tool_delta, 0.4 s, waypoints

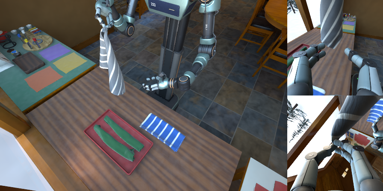R -193 347 717, 14 40 -91, 67 64 38, 0, tips 0 -5 143, 12 4 145, -12 5 145. L 21 670 636, -90 30 32, 35 3 94, 49, tips 0 34 146, 12 -33 147, -12 -33 147. Base. Camera 1724, 0 78 62, 100 0 0

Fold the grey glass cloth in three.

R489502506497498480500t500515491i500489494m500488494 L499504508499506497501t500500500i500500500m500500500 B500500500
